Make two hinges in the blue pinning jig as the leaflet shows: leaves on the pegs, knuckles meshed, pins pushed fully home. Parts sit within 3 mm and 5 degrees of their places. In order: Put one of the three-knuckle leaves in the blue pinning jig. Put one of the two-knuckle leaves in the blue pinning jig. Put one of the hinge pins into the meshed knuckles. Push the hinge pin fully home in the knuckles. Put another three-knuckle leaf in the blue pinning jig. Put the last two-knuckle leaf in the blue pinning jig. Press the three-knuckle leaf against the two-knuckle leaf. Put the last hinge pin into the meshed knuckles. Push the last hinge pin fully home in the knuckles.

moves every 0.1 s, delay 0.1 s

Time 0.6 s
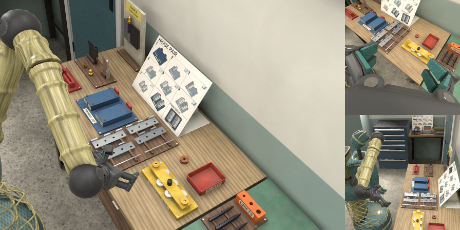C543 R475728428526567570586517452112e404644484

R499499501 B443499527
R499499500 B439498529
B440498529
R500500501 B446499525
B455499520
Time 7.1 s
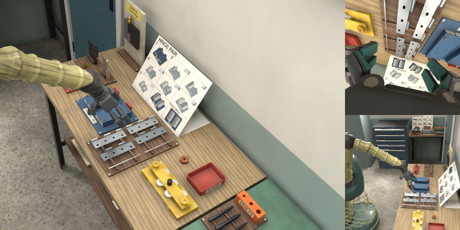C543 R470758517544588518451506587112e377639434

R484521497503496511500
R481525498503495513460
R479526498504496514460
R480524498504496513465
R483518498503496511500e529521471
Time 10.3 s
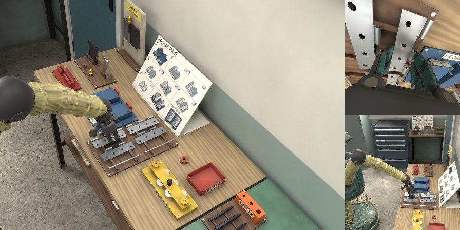C543 R459795523511595527445483582051e410660428

R495466517e491492497
R493474531e493494515
R490487544e496498532
R489497551e497502541
R488500551e497504542
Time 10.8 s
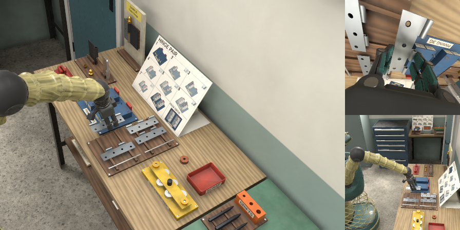C543 R456782536511596527445483582051e406657433

R487501550e497505541
R488501551
R488501552
R488501550502500499500
R489502544
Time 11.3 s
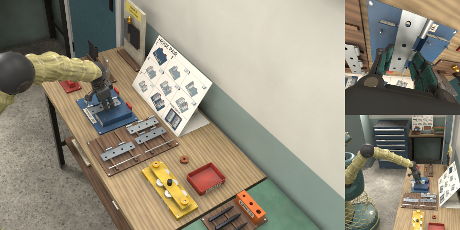C543 R449783564511596527445484582051e404660456

R491502538
R495504527
R497505515
R498503506
R499501501
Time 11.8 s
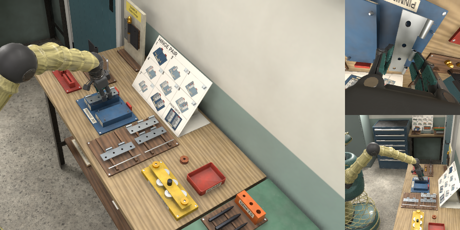C543 R445785582512595528445483582051e401664471

R500501500
hold
hold
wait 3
R499499499
hold
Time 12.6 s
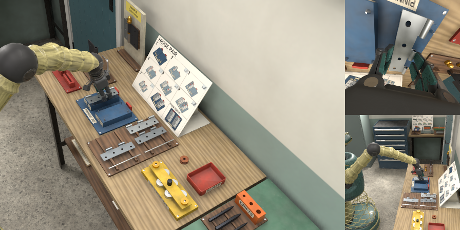C543 R445786582512595528445483582051e401664472

hold
R500499500
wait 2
R502501500499499501500
R504503500498499501500
R504503500e506505500
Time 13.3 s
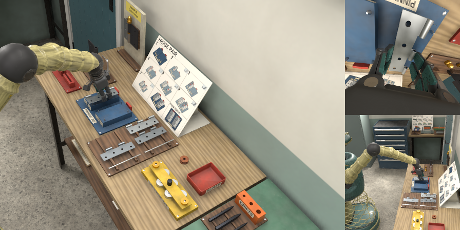C543 R445786582512595528445483582051e402665472

R501502501
R499502500
R499504500
hold
R500501500
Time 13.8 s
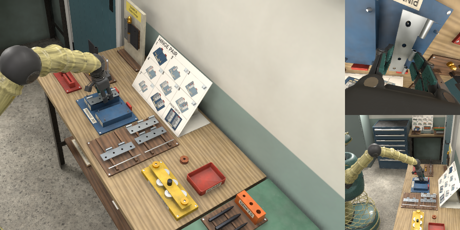C543 R446788582511596527444484582051e403667473

hold
hold
R499502499
R499504499
R499504500
R500504500
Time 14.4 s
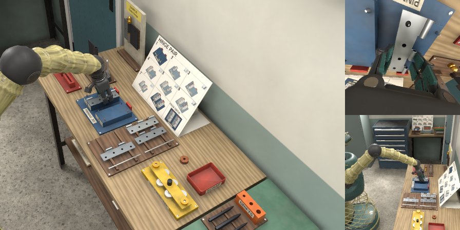C543 R446789582511596527445484582051e404667473

R500503500
R500502500500500500510
hold
hold
hold
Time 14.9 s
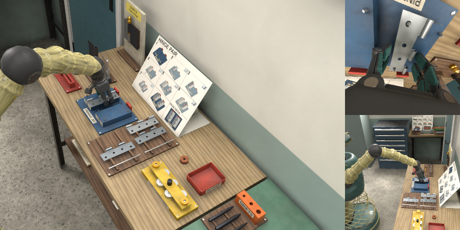C543 R446791582511596527445484582061e404668474

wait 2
R499491499
R501483495
R511481485500500501500
R523485476499499503500
R533493469498499504500e527510467
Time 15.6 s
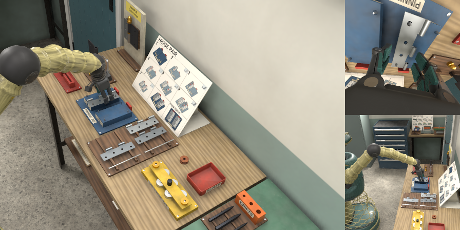C543 R448785579511596527445483582061e404665469

R537500466497499505500e529515468
R539503465497499505500e527517470
R539503465498499504500
R539503464498499504500
R538503464497498504500
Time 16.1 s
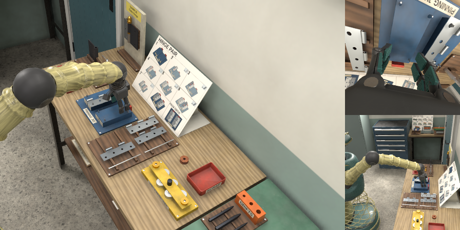C543 R468785562502597523444482581061e419673453

R538503465497498504500
R538503466498499505500e520520478
R538503465498499505500e520521480
R538504465497499504500e517521484
R534504469497499503500
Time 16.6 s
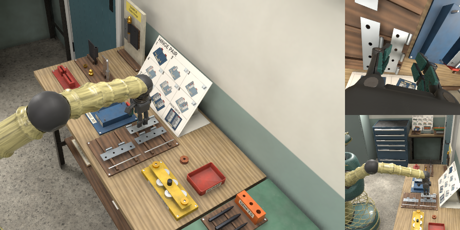C543 R489786543492598519444480580061e430683440

R528504474498499503500
R519505483
R511506490499500501500
hold
R500501500
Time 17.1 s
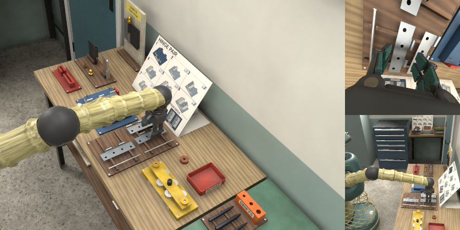C543 R503789531487598516444479580061e435691436

hold
hold
hold
hold
R498498501
hold
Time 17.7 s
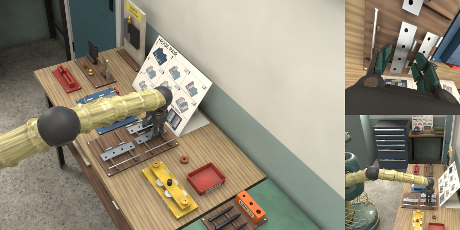C543 R503790531487598516444480580061e435691437

hold
hold
R498508502
R497515503
R497517504
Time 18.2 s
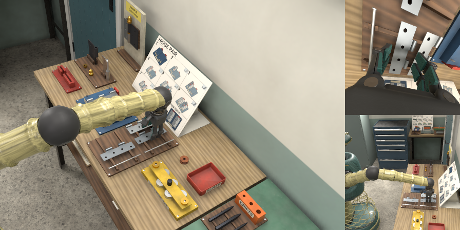C543 R502792531487598516444480580061e436691437

R498513503
R498508502
hold
hold
R499499500500500500479
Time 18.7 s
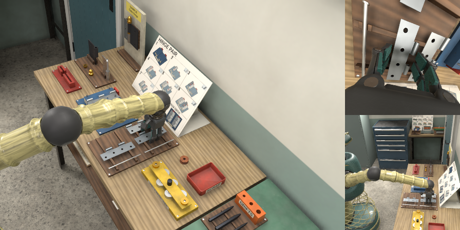C543 R502797532487598516444480580061e436693439

R499499500
hold
hold
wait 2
R499489500500499499500
R497480502500497499500
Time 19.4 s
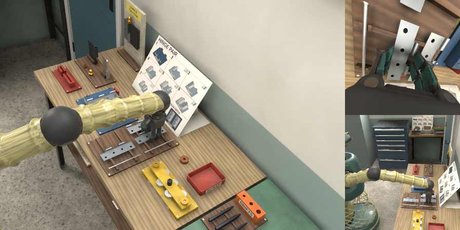C543 R501797532487598516444480580051e436693439

R490474509500487497500e496492498
R481475517500475494500
R475483523499466493500
R470491527499460492500
R469496529499458492500
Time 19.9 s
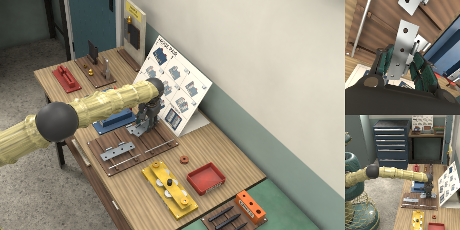C543 R494786538490599512419485556051e434689440

R469497529498458493500e498501515
R470497528498458494500
R470498528498458495500
R469497529497458496500
R469497529496457496500e497503522
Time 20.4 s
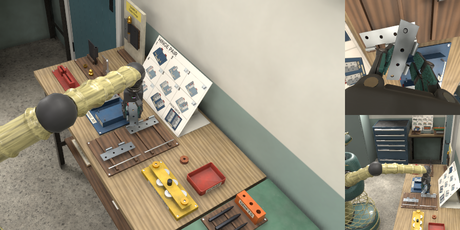C543 R478785553496600503402497480051e432688448

R469498529496457496500e497504522
R470498528496458497500e496504523
R469498528495458498500e495505525
R469497528494457499500e494505526
R469498528494457500500e493506528
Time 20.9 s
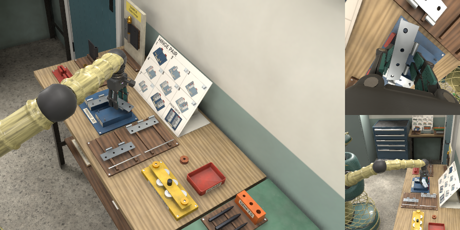C543 R461784569502600494447496415051e429690461

R470498528493458501500e492507528
R470498528493458501500e492508530
R470499527493459502500e491507529
R474501524493464502500e492509527
R478503520494471502500
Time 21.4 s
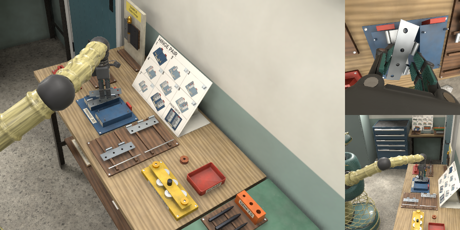C543 R445783583508599486525484404051e424694477

R486506513496480502500
R492508506498489501500
R497506502
R499503501500499500500
hold
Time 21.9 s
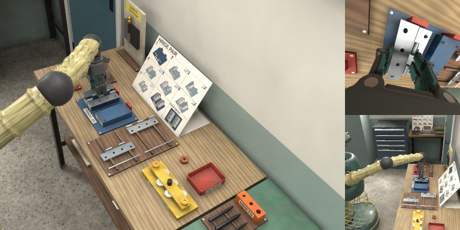C543 R438786590511598482555479419051e422697484

R500500500
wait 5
R500500499
hold
hold
hold
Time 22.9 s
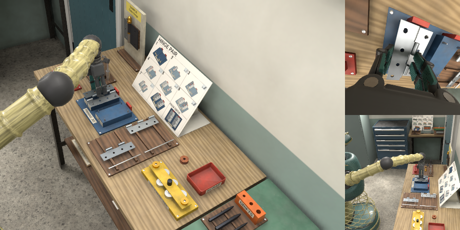C543 R438787589511598482555479419051e422697484

R499499501499500499500
R499500502
R499502502499499499500
R500503500
R500503499
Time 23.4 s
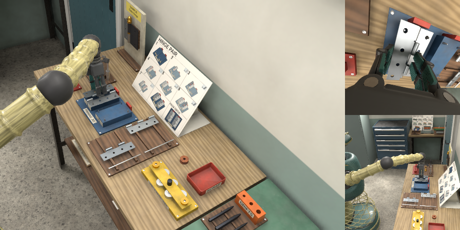C543 R438788590512597481555477420051e422698485

R500504500
hold
hold
hold
R499501500
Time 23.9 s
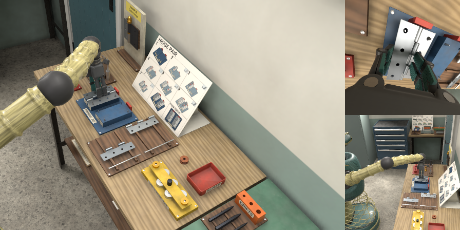C543 R438789590512597481555477420051e422698486

R500504500
R500505500
R500504500
R500503500500500500500
R500502499500500500510
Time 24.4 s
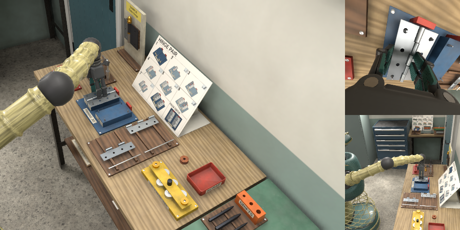C543 R438792590512597481555477420051e422699486

hold
hold
hold
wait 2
R499491501
R499482499e500495495
